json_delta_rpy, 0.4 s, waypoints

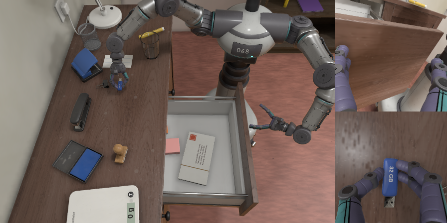R 317 -472 272, 43 1 -90, 29 -95 13, 12, tips 0 -12 95, 8 11 96, -8 11 96. L 321 75 177, -37 -93 -7, -92 35 20, 83, tips 0 50 96, 8 -49 97, -8 -49 97. Camera 884 -142 1054, -52 -13 -85, -17 98 -5

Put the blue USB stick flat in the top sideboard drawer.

{"right": {"position": {"x": 7.5, "y": 158.1, "z": 0.6}, "rotation": {"roll": 0.0, "pitch": -0.3, "yaw": -15.2}, "grip": 0.00, "thumb": {"thumb_x": 0.0, "thumb_y": 7.6, "thumb_z": -2.8}, "index": {"index_x": 0.0, "index_y": -5.2, "index_z": -2.0}, "middle": {"middle_x": 0.0, "middle_y": -7.4, "middle_z": -3.1}}, "left": {"position": {"x": -0.1, "y": 0.2, "z": 0.0}}}
